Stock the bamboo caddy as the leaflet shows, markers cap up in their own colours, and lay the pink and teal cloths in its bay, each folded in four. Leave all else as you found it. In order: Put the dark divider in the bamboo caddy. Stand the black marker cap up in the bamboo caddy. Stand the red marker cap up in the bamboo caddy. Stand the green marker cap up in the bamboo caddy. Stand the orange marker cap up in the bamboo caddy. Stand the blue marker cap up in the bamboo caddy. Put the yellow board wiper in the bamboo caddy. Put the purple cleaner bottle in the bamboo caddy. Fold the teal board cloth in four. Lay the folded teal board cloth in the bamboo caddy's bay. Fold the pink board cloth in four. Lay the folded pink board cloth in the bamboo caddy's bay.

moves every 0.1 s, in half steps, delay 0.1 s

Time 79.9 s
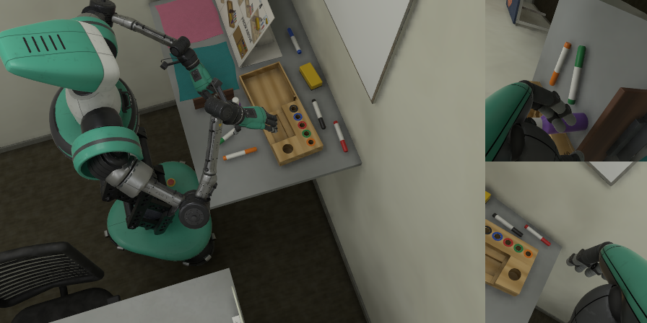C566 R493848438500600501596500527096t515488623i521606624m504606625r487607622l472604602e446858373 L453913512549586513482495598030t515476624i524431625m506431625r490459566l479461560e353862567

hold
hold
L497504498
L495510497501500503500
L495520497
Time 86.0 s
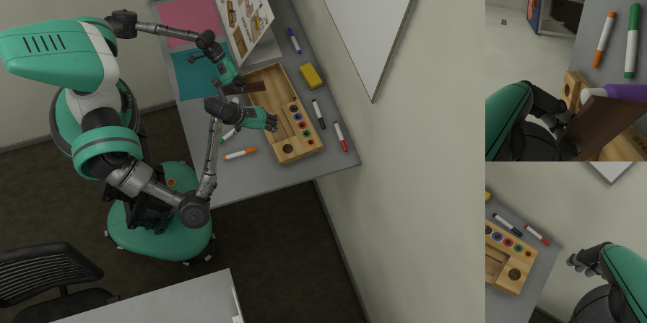C566 R493848438500600500596500527096t515488623i521606624m504606625r487607622l472604602e446858373 L484899509563577504490502600002t516464624i528448625m505446625r490458557l480462553e376870559

L612516480491468516500
L603526480490466517500
L589532483493468517500
L566534489495474513500
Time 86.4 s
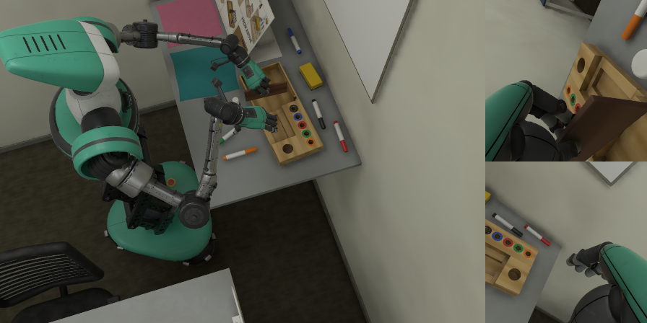C566 R493848438500600500596500527096t515488623i521606624m504606625r487607622l472604602e446858373 L506902505554583509473507596002t516464624i528448625m505446625r490458557l480462553e396870546

L543532492497482510500
L520528497498490503500
L504522500
L499512502
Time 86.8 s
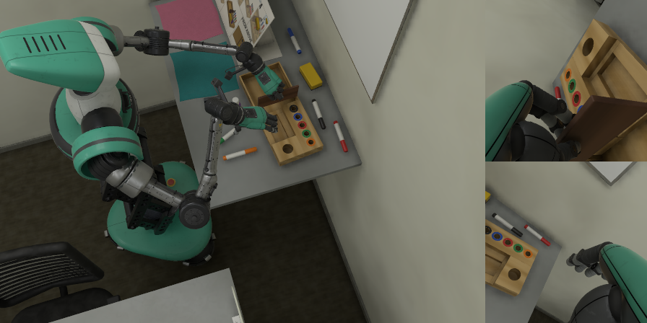C566 R493848438500600501596500527096t515488623i521606624m504606625r487607622l472604602e446858373 L516909503546588513460507591002t516464624i528448625m505446625r490458557l480462553e405869538

hold
hold
hold
L498502499501500498500
L497506498503498495500
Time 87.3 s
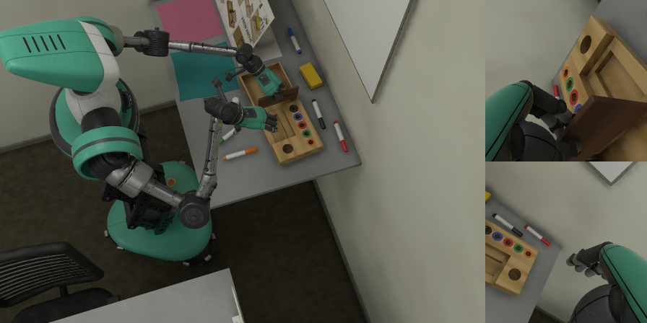C566 R493848438500600501596500527096t515488623i521606624m504606625r487607622l472604602e446858373 L516910503546588514460507591002t516464624i528448625m505446625r490458557l480462553e405869537

L497510496503498490500
L496510495504498489500
L497508496503498490500
L497508498503498495500
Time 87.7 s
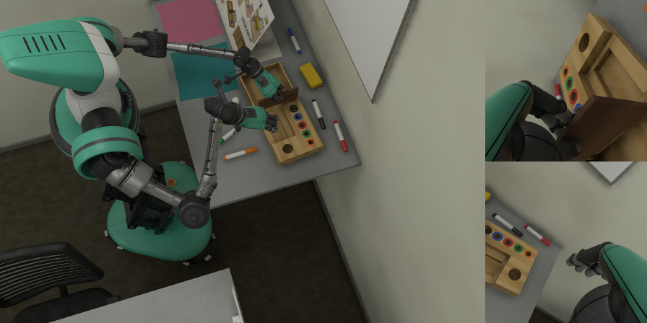C566 R493848438500600501596500527096t515488623i521606624m504606625r487607622l472604602e446858373 L516912503551585516459508591002t516464624i528448625m505446625r490458557l480462553e403871537

L501506498
L501504498
L501504498
hold
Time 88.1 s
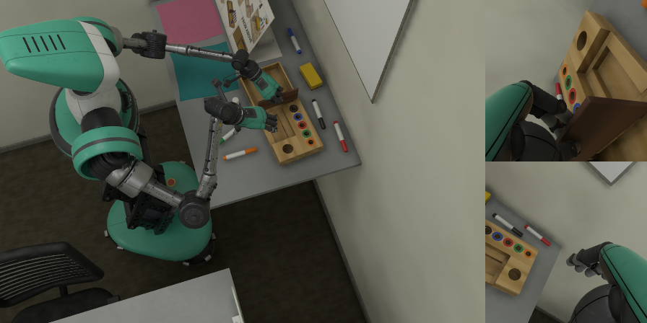C566 R493848438500600501596500527096t515488623i521606624m504606625r487607622l472604602e446858373 L516913502553583517458508591002t516464624i528448625m505445625r490458557l480462553e402872537

L500500500
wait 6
L498500499501500498500
L497498501500500496500
L496496500501500494500
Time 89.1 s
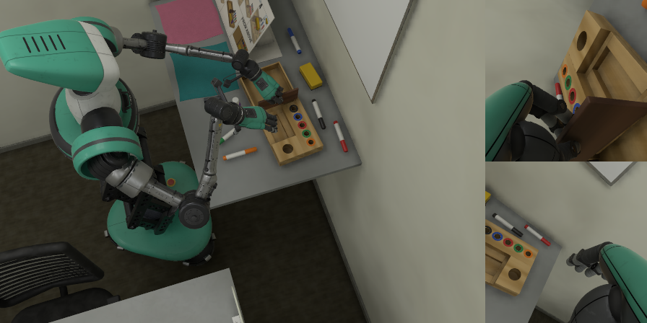C566 R493848438500600501596500527096t515488623i521606624m504606625r487607622l472604602e446858373 L516913502553583517458507591002t515464624i528448625m505445625r490458557l480462553e402872537

L495494502501500494500
L496496500501500494500
L497498501
L498504499499500497500
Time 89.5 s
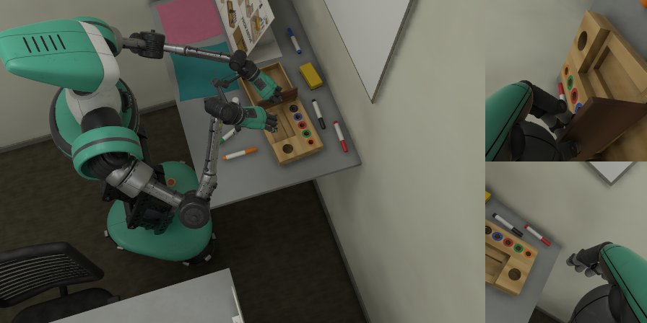C566 R493848438500600501596500527096t515488623i521606624m504606625r487607622l472604602e446858373 L515912502556581518458508591002t515464624i528448625m505445625r490458557l480462553e400873538

L501504498
hold
L501500498
L497500501
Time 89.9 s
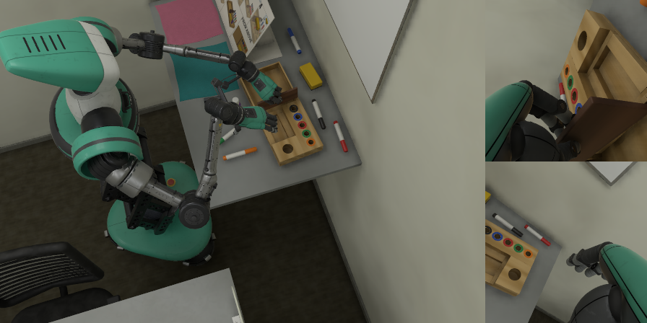C566 R493848438500600501596500527096t515488623i521606624m504606625r487607622l472604602e446858373 L515913502557580518458509591002t515464624i528448625m505445625r490458557l480462553e399874538

hold
L498502503
L499502502
L498502499
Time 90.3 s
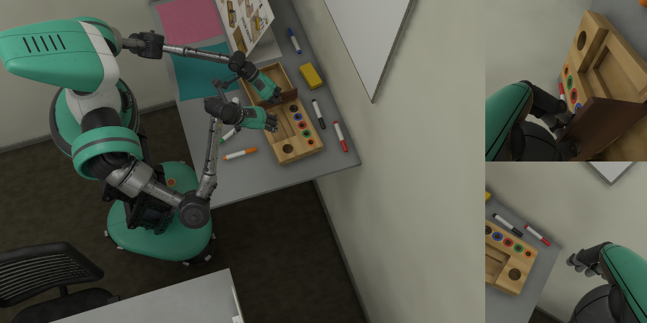C566 R493848438500600501596500527096t515488623i521606624m504606625r487607622l472604602e446858373 L515913503557580518458509590002t515464624i528448625m505445625r490458557l480462553e399874538

hold
L497502498
hold
L497502498
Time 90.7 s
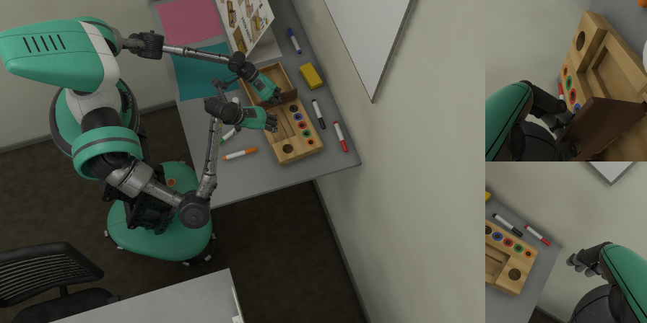C566 R493848438500600501596500527096t515488623i521606624m504606625r487607622l472604602e446858373 L515914502557580518458509591002t515464624i528448625m505445625r490458557l480462553e399874538

L498502499
L498504499
L500504500500498500500
L500504500
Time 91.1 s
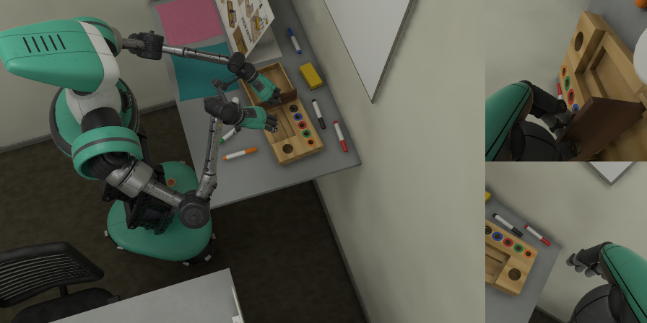C566 R493848438500600501596500527096t515488623i521606624m504606625r487607622l472604602e446858373 L514915502557580518458509590002t515464624i528448625m505445625r490458557l480462553e398875538

hold
hold
L500502500500502500500
hold
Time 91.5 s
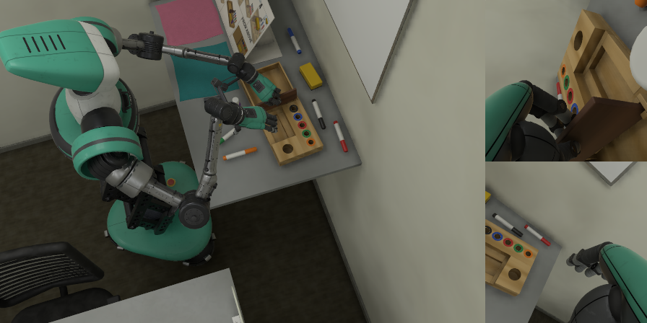C566 R493848438500600501596500527096t515488623i521606624m504606625r487607622l472604602e446858373 L514915502557580518458509590002t515464624i528448625m505445625r490458557l480462553e398875538

L501502498500502500500
L501502498
L502506501499500502500
L503508502500498504500
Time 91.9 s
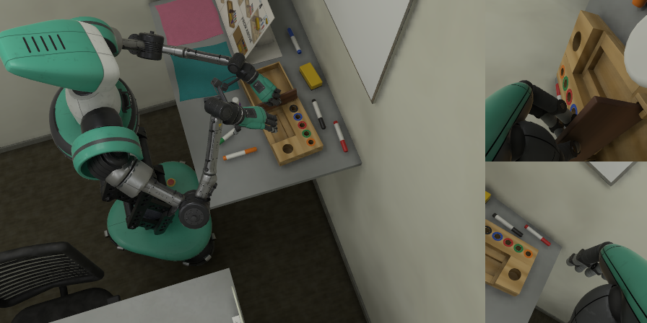C566 R493848438500600501596500527096t515488623i521606624m504606625r487607622l472604602e446858373 L514916502557580518459509591002t515464624i528448625m505446625r490458557l480462553e398875538

L505508503499498506500
L505510503498500508500
L503514504497500505500
L502514501
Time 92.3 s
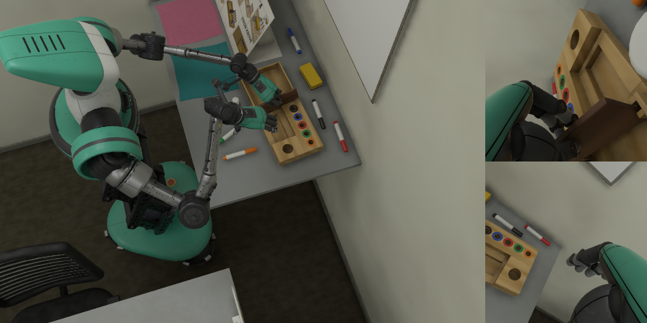C566 R493848438500600501596500527096t515488623i521606624m504606625r487607622l472604602e446858373 L515918502554582517458509590001t515464624i528448625m505446624r490458557l480462553e400874537

L500500500500500500500
hold
hold
L502500501
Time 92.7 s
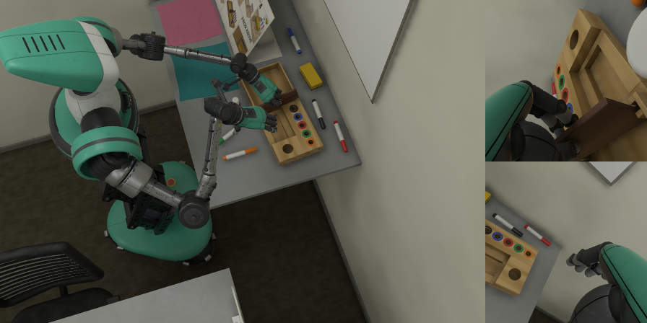C566 R493848438500600501596500527096t515488623i521606624m504606625r487607622l472604602e446858373 L515918502554582517458509590001t515464624i528449625m505446624r490458557l480462553e400874537

hold
hold
L499496502498500503500
L501492503497500505500
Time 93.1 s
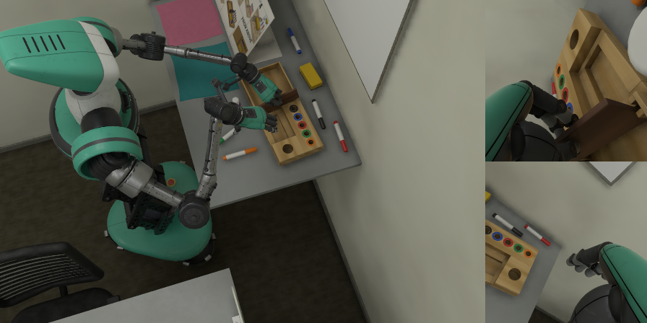C566 R493848438500600501596500527096t515488623i521606624m504606625r487607622l472604602e446858373 L515918502554582517458509590001t515464624i528449625m505446624r490458557l480462553e400874537

L504484505494498510500
L507478504492498518500
L509474505491498525500
L509476505491498525500
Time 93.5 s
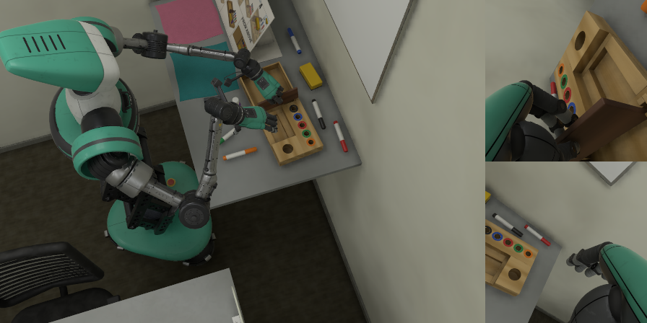C566 R493848438500600501596500527096t515488623i521606624m504606625r487607622l472604602e446858373 L516915503546588514456509590002t515464624i528449625m505446625r490458557l480462553e403872537

L503484504493498521500
L497490501494498515500
hold
L498496499
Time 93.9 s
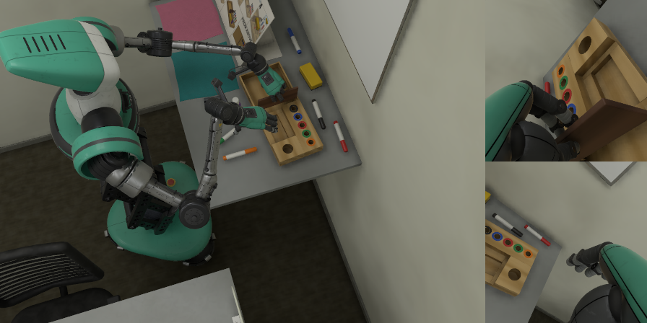C566 R493848438500600501596500527096t515488623i521606624m504606625r487607622l472604602e446858373 L516912503534593510454507589002t515464624i528449625m505446625r490458557l480462553e408867535

hold
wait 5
L500500500
L501502498
L501504498
